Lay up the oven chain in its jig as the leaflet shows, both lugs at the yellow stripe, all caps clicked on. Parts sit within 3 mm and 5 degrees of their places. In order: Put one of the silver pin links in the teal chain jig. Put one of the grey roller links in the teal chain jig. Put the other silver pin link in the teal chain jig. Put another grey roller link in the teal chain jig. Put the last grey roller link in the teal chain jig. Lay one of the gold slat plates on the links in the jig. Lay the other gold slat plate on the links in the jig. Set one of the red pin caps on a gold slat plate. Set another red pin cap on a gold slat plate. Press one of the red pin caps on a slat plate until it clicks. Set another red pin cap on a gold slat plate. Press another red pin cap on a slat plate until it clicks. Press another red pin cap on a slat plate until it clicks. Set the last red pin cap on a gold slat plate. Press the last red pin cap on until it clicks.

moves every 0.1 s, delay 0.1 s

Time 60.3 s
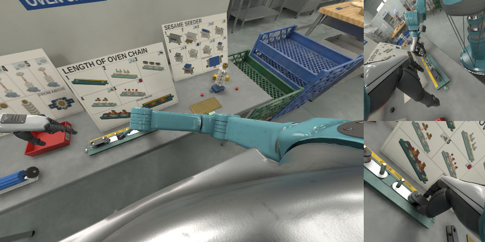C558 R455628323500600500459500591010t516529624i516562625m507545562e538593302 L390600295500600500410500457059t515504624i515403625m506456574e373558218

R500483500i500513500
R500475500i500508500m500498508e495492508
R501472501t500499500i500501500m500499507e496490510
R509475503500498500500t500495500i500504500m500500506
R519481506500495500500t500490500i500510500m500501504
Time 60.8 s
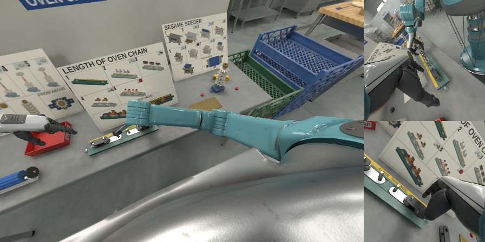C558 R456619323500600500459500591023t515521624i516574625m507543570e537591305 L390600295500600500410500457059t515504624i515403625m506456574e373558218

R532487510500493500500t500484500i500515500
R541491514500491500500t500482500i500517500
R547496516500490499500t500483500i500514501
R549500516500490499500t500487500i500510501
R548505515499490500500t500493500i500506500e559490502
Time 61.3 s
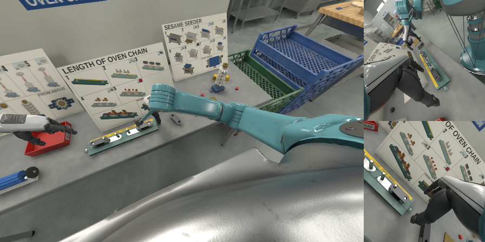C558 R473612329500600501447499585053t515501625i515593626m507544574e555589310 L390600295500600500410500457059t515504624i515403625m506456574e373558218

R544508514500491500500e556488499
R535511512500493500500
R525513508500494500500
R514511505
R506509502500498499500
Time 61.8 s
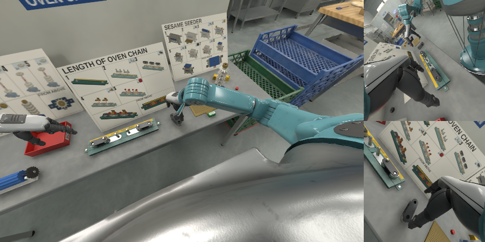C558 R493616335499600501435499576061t515494625i515596627m507544574e581584308 L390600295500600500410500457059t515504624i515403625m506456574e373558218

hold
hold
R500500500
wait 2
R497508498499500501500
R495516496499499501500t500502500
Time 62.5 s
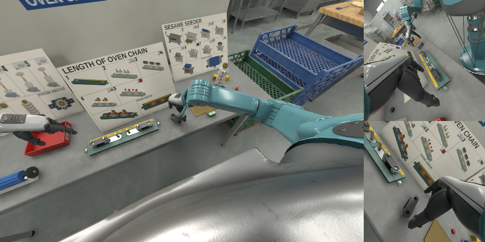C558 R495619336500600501433500575061t515494625i515596627m507544574e582584308 L390600295500600500410500457059t515504624i515403625m506456574e373558218

R495520496t500504500i500501499
R497520498t500504500i500501499
R499517499t500504500
R500513499t500504500
R500509500t500504500i500504498
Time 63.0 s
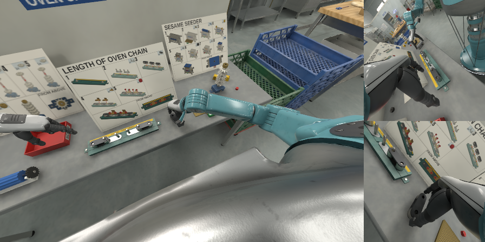C558 R493628334500600500433500574055t515498625i515593627m507544574e582587305 L390600295500600500410500457059t515504624i515403625m506456574e373558218

R500506500t500504500i500508498
Ri500502500
Rt500510501i500494501m500500497
R500500500t500515501i500487502
Rm500500497
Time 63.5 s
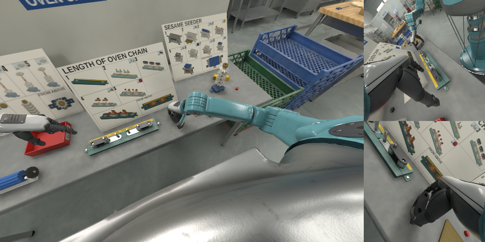C558 R493630334500600500433500574052t515502625i515595627m507544573e582588304 L390600295500600500410500457059t515504624i515403625m506456574e373558218

Rt500515500i500489501m500500497
R500499500i500489501m500500497
R500492500m500500497
R500483501m500500497
R500475501m500500497
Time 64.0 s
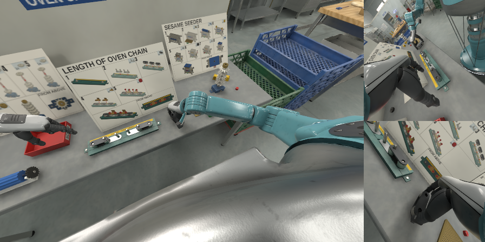C558 R493628334500600500433500574049t515505625i515594627m507544568e582588304 L390600295500600500410500457059t515504624i515403625m506456574e373558218

R499471499500498500500
R495473498500494500500m500500497
R489477496500490500500
R481481494500486500500
R473483491500484500500t501513500i500488502m500501499
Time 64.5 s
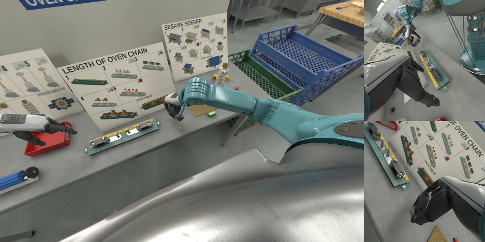C558 R490615333500600500426500567049t515505625i515594627m507544564e580584309 L390600295500600500410500457059t515504624i515403625m506456574e373558218

R469486489500482500500e476493514
R467488488500482500500
R467491488500482500500
R466493488500482500500
R466494488500481501500
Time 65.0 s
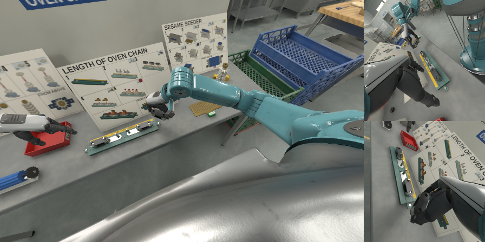C558 R473610327500600500408500539050t515505625i515595627m507545563e567581315 L390600295500600500410500457059t515504624i515403625m506456574e373558218

R466495488500481501500
R466497488500482500500
R466497488500482500500
R466498487500482501500
R466500487500482501500
